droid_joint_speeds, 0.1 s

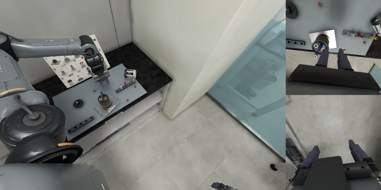R joints 4 1 7 96 1 -100 -8, 455 -300 837, 0 0 -100, 0 -100 0, 94. L joints 61 105 -82 111 -68 0 4, 260 579 992, 0 0 -100, 100 -5 0, 30. Torso joints 508. Base. Head 55 59. Camera 199 55 1625, 29 42 -86, 82 -58 0

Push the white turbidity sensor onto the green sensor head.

[0.00, 0.00, 0.00, 0.00, 0.00, 0.00, 0.00, 0.00, -0.01, -0.31, 0.04, -0.39, -0.04, 0.00, 0.67, 0.69, 0.000, 0.000, 0.000, 0.00, 0.00, 0.00]
